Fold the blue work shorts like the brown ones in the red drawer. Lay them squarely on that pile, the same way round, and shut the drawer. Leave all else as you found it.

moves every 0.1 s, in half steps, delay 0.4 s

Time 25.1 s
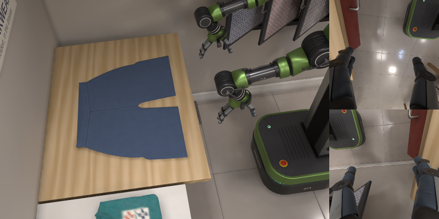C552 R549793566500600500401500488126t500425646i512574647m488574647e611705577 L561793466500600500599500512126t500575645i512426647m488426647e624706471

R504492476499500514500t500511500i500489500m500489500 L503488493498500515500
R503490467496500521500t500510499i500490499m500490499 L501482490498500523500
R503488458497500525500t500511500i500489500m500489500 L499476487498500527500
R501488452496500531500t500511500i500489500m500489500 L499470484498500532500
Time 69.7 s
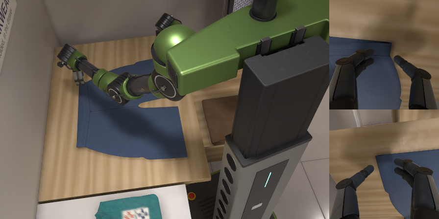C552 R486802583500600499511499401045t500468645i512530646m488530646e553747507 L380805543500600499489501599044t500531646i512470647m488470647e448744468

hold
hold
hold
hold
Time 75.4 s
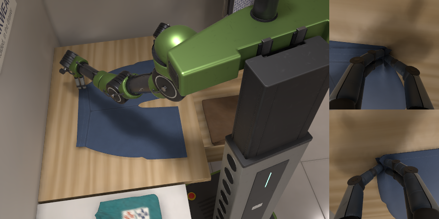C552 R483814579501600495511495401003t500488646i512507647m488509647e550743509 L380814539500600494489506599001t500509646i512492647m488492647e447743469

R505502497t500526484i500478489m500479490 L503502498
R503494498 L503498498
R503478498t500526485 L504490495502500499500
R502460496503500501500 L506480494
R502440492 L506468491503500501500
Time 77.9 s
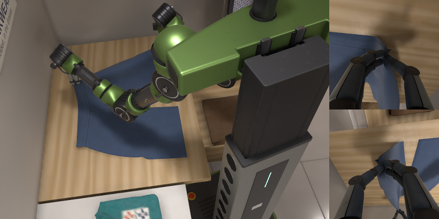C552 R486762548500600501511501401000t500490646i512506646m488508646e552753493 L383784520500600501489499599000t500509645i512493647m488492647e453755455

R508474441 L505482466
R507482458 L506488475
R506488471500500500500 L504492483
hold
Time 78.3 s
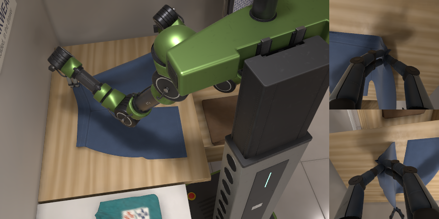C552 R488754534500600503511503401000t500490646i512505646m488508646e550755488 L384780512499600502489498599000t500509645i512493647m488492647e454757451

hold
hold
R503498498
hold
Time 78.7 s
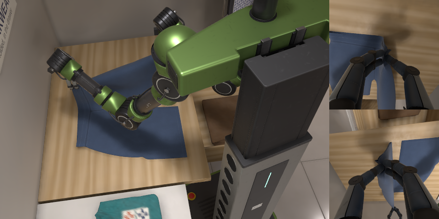C552 R489751527500600503511503401000t500490646i512505646m488508646e550755484 L384778508499600503489497599000t500509645i512493647m488492647e455759449

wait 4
R503498501 L503498501
R507498503 L505498504 B499501501
R509498506 L507498507502502499500 B498502502
R510498508501502502500 L508496514 B497502502
R512498512 L510496517 B496503503
R515498517 L513496525500502500500 B495504504
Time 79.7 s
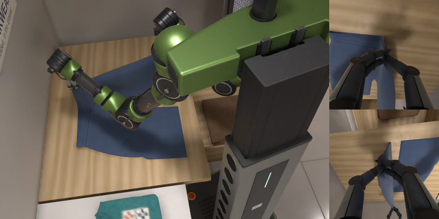C552 R489751526500600503511503401000t500490646i512505646m488508646e549755484 L384778508499600503489497599000t500509645i512493647m488492647e455759449

R517498520500502500500 L515498528 B494505505
R517498525 L515498533 B494505506
R521498527500504500500 L519498538501504502500 B493506506
R523498530 L521496541 B492506507
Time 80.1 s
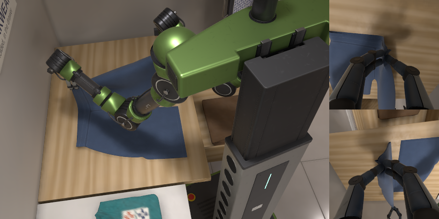C552 R489751526500600503511503401000t500490646i512505646m488508646e549755483 L384778508500600504489496599000t500509645i512493647m488492647e454758448

R525498534500504500500 L524498546500504500500 B491507507
R526498535502504499500 L525496548500504500500 B491507508
R529498539502504499500 L525496555500504500500 B490508509
R531498542500506500500 L525496560501504502500 B489509510
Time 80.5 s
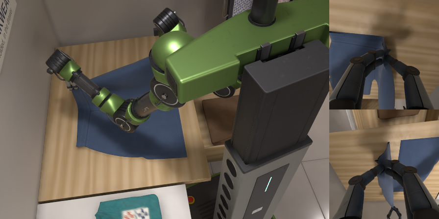C552 R488751526500600503512503401000t500490646i512505646m488508646e548755482 L384778507500600503488497599000t500509645i512493647m488492647e453758445

R532498544 L528498560501504502500 B488510510
R533496546500506500500 L529498562500506500500 B488510510
R534498547 L531498566502506499500 B488509511
R538498550503506501500 L531496570500506500500 B487510511
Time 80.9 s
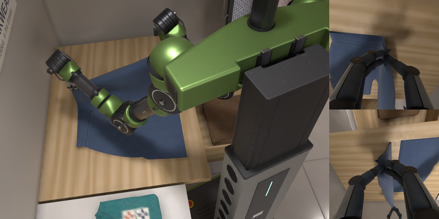C552 R488751526500600503512503401000t500490646i512505646m488508646e547756480 L384778507500600503488497599000t500509645i512493647m488492647e452756442

R537498552501506502500 L535496572501506502500 B487510511
R539498551501506502500 L534496575501506502500 B487511511
R537498552500506500500 L533496573 B487511512
R538498554500506500500 L533498576502506499500 B486511512
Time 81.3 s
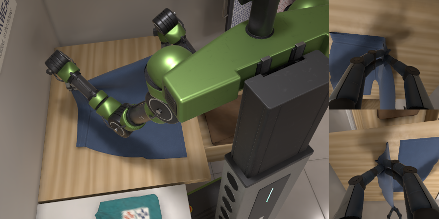C552 R488751525500600503512503401000t500490646i512505646m488508646e545756477 L383778506500600503488497599000t500509645i512493647m488492647e450754438

R538498554500506500500 L534498575500506500500 B486511512
R541498555500506500500 L535496577500506500500 B486511512
R542498556502506499500 L538496577501506502500 B486511512
R539498556502506499500 L535496577501506502500 B486511512
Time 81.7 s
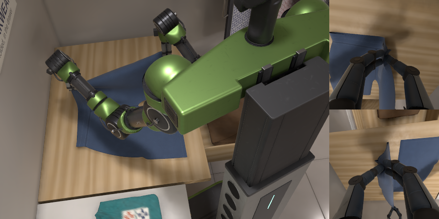C552 R488751525500600503512503401000t500490646i512505646m488508646e544756474 L383778506500600503488497599000t500509645i512493647m488492647e448752434

R538498554500506500500 L535498577503506501500 B486511512
R538498554500506500500 L533496576502506499500 B486511512
R537498552501506502500 L533498573500506500500 B486511512
R537498552 L532496572501506502500 B487511511
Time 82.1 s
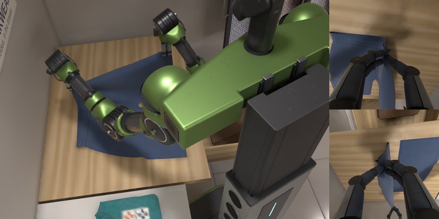C552 R488751525500600503512503401000t500490646i512505646m488508646e542755471 L384778506500600503488497599000t500509645i512493647m488492647e446748430

R536498551501506502500 L533496569501506502500 B487510511
R536498551500506500500 L533496569 B488510510
R534498547500506500500 L531496566500504500500 B488509510
R533498546 L530498564500504500500 B489509510
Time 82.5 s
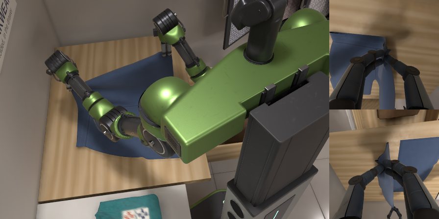C552 R488751525500600503512503401000t500490646i512505646m488508646e541755468 L383778506500600503488497599000t500509645i512493647m488492647e444743426

R531498542502504499500 L527498559500506500500 B489508510
R530498540502504499500 L527496556 B490508509
R528498537500504500500 L524496551503504501500 B491508508
R525498534500504500500 L523496549503504501500 B492507507
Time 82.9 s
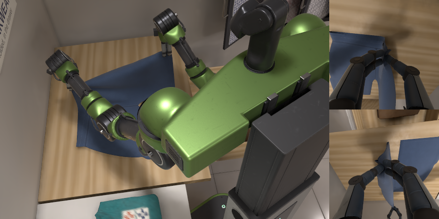C552 R488751525500600503512503401000t500490646i512505646m488508646e540754465 L384778506500600503488497599000t500509645i512493647m488492647e443737423

R523498533500504500500 L520498544 B492506506
R521498530 L520498540500504500500 B492506506
R520498525501504502500 L519496535 B493506506
R519498519 L515496528 B495505505
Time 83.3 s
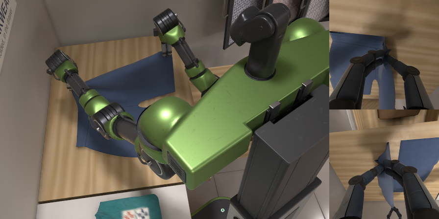C552 R488751525500600503512503401000t500490646i512505646m488508646e539753463 L384778506500600503488497599000t500509645i512493647m488492647e442731421

R515498517 L513496525501502502500 B496503504
R512500516 L513498520 B496503503
R511498514500502500500 L512498516 B497502503
R510498508 L508496509 B498502502
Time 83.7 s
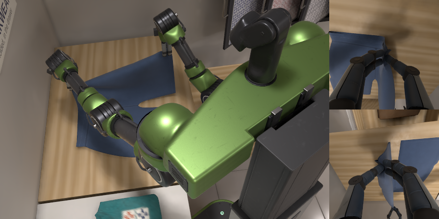C552 R488751526500600503512503401000t500490646i512505646m488508646e538753461 L384778507500600503488497599000t500509645i512493647m488492647e441725420

L505496504
hold
hold
hold
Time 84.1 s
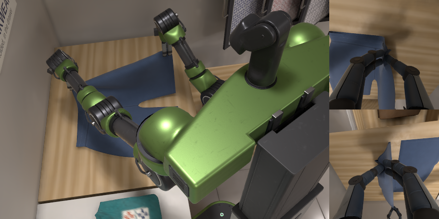C552 R489751526500600503512504401000t500490646i512505646m488508646e538752461 L384778507499600503488497599000t500509645i512493647m488492647e440721419

hold
hold
hold
hold
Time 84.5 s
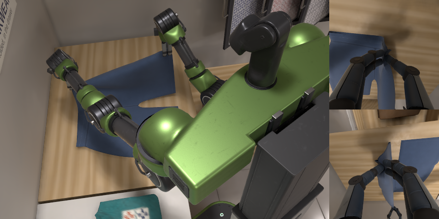C552 R489751526500600504511504401000t500490646i512505646m488508646e538752461 L384778508499600503488497599000t500509645i512493647m488492647e440720419

hold
hold
hold
hold
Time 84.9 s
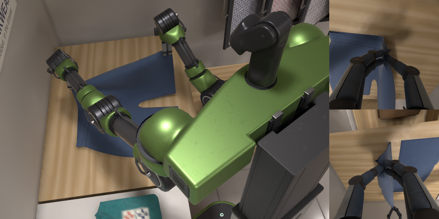C552 R489751526500600504511504401000t500490646i512505646m488508646e538752461 L384778507499600503488497599000t500509645i512493647m488492647e440720419

R503496493 L503494493
R503494486 L505494490
R505490474503500501500 L506492482503500501500
R508488460506500501500 L508492474506500501500
R509488443507500500500 L506492464507500500500
R511490430509500499500 L508492455510502501500
R511494415510500501500 L508494448512502500500
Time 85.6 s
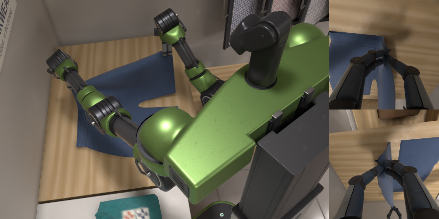C552 R489751525499600504511504401000t500490646i512505646m488508646e538752460 L384778507499600503488497599000t500509645i512493647m488492647e440721419

R514502409513500502500 L510500444513502502500
R514516404515500502500 L509510443515500502500
R512530406519500500500 L509518443518500503500
R512542406520500502500 L508524444520500502500
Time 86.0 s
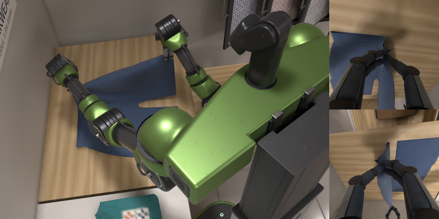C552 R490749516499600508511508401000t500490646i512505646m488508646e539756455 L385777502499600508489492599000t500509645i512493647m488492647e442730414

R512548408520500502500 L506526445520500502500
R511552411520500502500 L507528446520500502500
R512556413517500501500 L508532448519500500500
R511558415517500501500 L507534451519500500500
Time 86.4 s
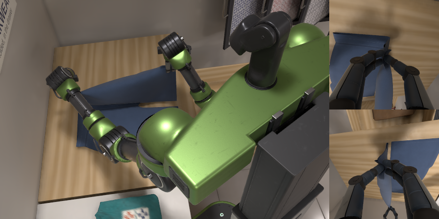C552 R492752501498598518511518402000t500490646i512505646m488508646e543763444 L386778493497598517489483598000t500509645i512493647m488492647e446743404

R511560415518500503500 L507536451519500500500
R511562418518500503500 L507536454518500503500
R511564418517500501500 L507536454518500503500
R511566423515500502500 L507538454515500502500
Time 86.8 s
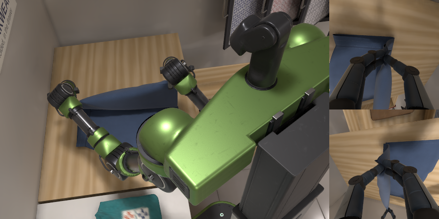C552 R494761486497596529511529405000t500490646i512505646m488508646e555770430 L387783484497596528489471595000t500508645i512493647m488492646e451754394

R511568423514500501500 L507540454515500502500
R511568425515500502500 L505540455515500502500
R509570426515500502500 L506540456515500502500
R509574431515500502500 L505538459515500502500
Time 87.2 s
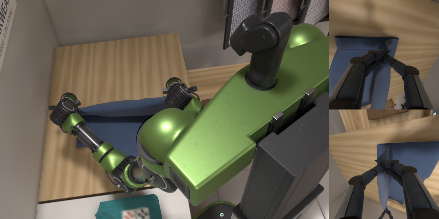C552 R495771473496592539511539408000t500490646i512505646m488508646e569774421 L388790477495592538490461592000t500508645i512493647m488493646e456761384

R510576433513500502500 L506536461514500501500
R510578435513500502500 L505534462514500501500
R509580438513500502500 L506534464514500501500
R507578446510500501500 L505534466513500502500
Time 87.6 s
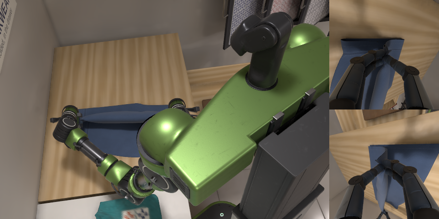C552 R496783461495588547510547412000t500490646i512505646m488508646e580775418 L389797469495589546490454588000t500508645i512493647m488493646e461766377

R508572453507500500500 L505532474510500501500
R507560463504500500500 L502528477
R507548470503500501500 L504524483504500500500
R504534479 L504518488503500501500
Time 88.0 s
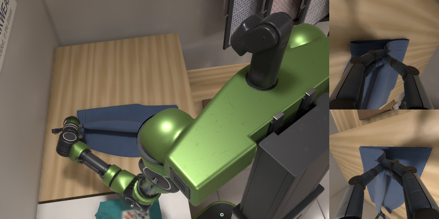C552 R498794452494584553509554416000t500490646i512505646m488507646e586774419 L389802464494585552490447584000t500508645i512493647m488493646e465768371

R503522486 L504512491
R502512492500500500500 L501506494
hold
hold
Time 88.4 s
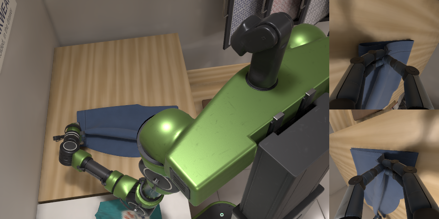C552 R498806444494582557509557419000t500490646i512505646m488507646e587774419 L390807460494582556491443582000t500508645i512493647m488493646e468770368

hold
hold
hold
hold
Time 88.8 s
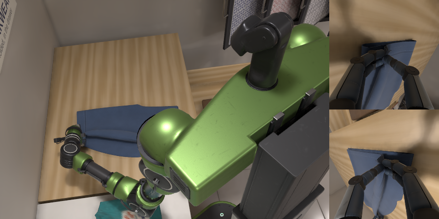C552 R498808443494582557509557419000t500490646i512505646m488507646e587774420 L390809459494582557491443582000t500508645i512493647m488493646e468770367

L499498498
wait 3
R502498496t500525485i500481490m500482491 L502496496t500477486i500519490
R503498493t500515491i500491495m500491495 L501496494t500487492i500510494m500509494
R504498491t500494498i500511500m500509500 L502496492t500508499i500491499m500491499
R504498491t500480500i500523501m500521501 L502496492t500522501i500480500m500479500
